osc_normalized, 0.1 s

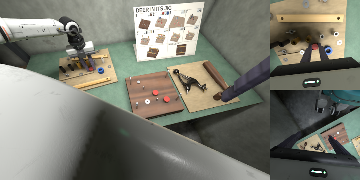R 323 -185 319, 0 0 -100, 0 100 0, 128. L 432 475 27, 0 0 -100, 66 -75 0, 29. Base. Head 25 59. Camera 131 29 535, 46 22 -86, 42 -91 0

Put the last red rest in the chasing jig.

[0.000, 0.000, 0.000, 0.000, 0.000, 0.000, -1.00, -0.001, 0.000, 0.036, 0.000, 0.000, 0.000, 1.00, 0.000, 0.000, 0.000, 0.000, 0.000]
